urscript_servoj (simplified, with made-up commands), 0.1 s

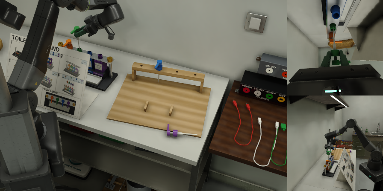R joints 47 49 63 52 92 61, 521 -291 1077, 38 74 -56, -89 46 0, 28. Torso joints 533. Base. Camera -1065 -189 2095, 71 -19 -67, -25 -97 1
servoj([0.8120, 0.8577, 1.1028, 0.9019, 1.6104, 1.0683])
rq_move(190)
set_torso([0.533])
set_base([0.000, 0.000, 0.0000])

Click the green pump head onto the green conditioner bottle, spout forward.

servoj([0.8093, 0.8875, 1.1182, 0.8938, 1.5732, 1.0319])
rq_move(193)
set_base([0.000, 0.000, 0.0001])
